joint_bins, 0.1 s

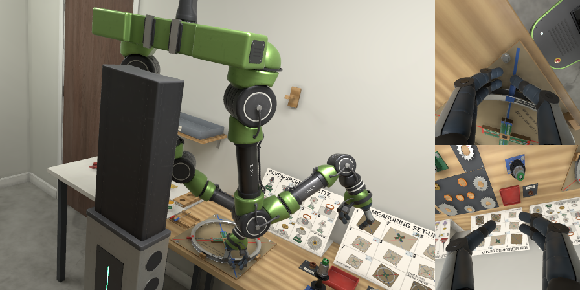R joints 36 6 123 -24 -91 -121, 455 -517 354, 37 -4 -93, 10 99 0, 38, tips 0 -28 145, 12 27 147, -12 27 147. L joints -54 24 45 5 -97 9, 347 -158 18, 13 -13 -98, -71 68 -18, 12, tips 0 13 144, 12 -16 146, -12 -16 146. Torso joints 825. Base. Camera -752 -694 914, 79 52 -31, 59 -80 16

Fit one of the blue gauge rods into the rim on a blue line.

128 128 128 128 128 128 78 128 128 128 128 128 128 128 128 128 128 128 128 128 128 128 33 128 129 128 128 128 128 128 128 128 128 128 128 128
